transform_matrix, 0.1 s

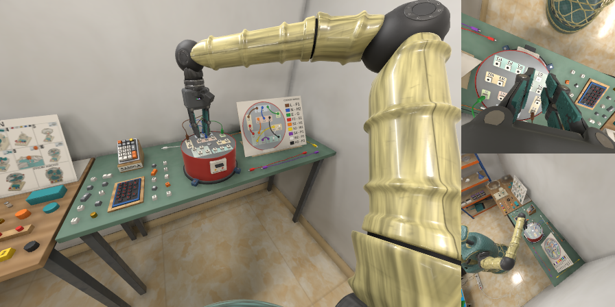R 669 -85 246, -6 -2 -100, -18 98 -1, 24. Base. Head -18 34. Camera 134 -28 496, 79 -26 -56, -31 -95 0
matrix: -0.983 -0.177 -0.058 0.669 -0.176 0.984 -0.019 -0.085 0.060 -0.008 -0.998 0.246; gripper: 0.024
base: 0.000 0.000 0.000
head: -0.313 0.593

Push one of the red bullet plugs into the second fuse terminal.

matrix: -0.982 -0.178 -0.059 0.670 -0.177 0.984 -0.019 -0.092 0.061 -0.008 -0.998 0.249; gripper: 0.021
